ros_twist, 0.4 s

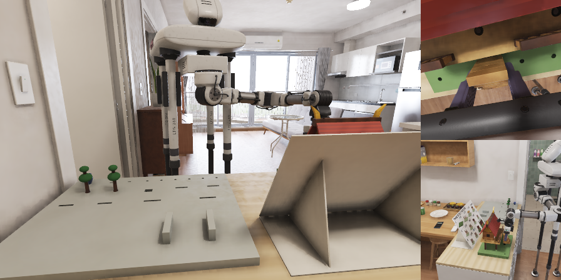R 600 333 89, 13 -4 -99, -26 -97 0, 44. Base. Camera 1195 -348 344, -91 34 -23, 35 94 -1

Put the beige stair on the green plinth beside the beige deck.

twist: {linear: {x: 0.003, y: -0.001, z: -0.005}, angular: {x: 0.00, y: 0.00, z: 0.00}}
gripper: {position: 0.034}
cmd_vel: {linear: {x: 0.000, y: 0.000}, angular: {z: 0.000}}
